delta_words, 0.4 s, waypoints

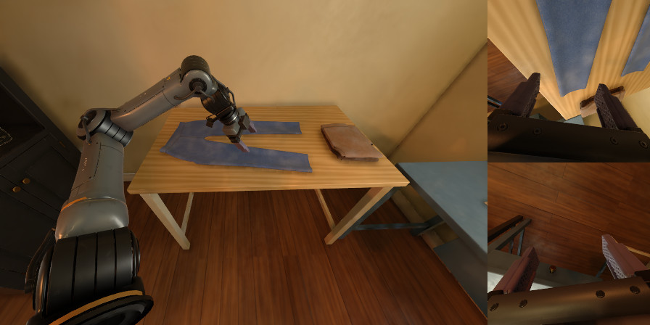R 437 339 -122, 0 100 0, -53 0 85, 94. L 20 379 504, 49 85 19, 32 -38 87, 81. Base. Head 58 45. Camera 1334, 0 71 71, 100 0 0

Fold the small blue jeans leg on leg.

R right 0 L left 89 down 10 away 116 tipaway 23 cw 15 tipleft 4 close 3 B500500500 E500500
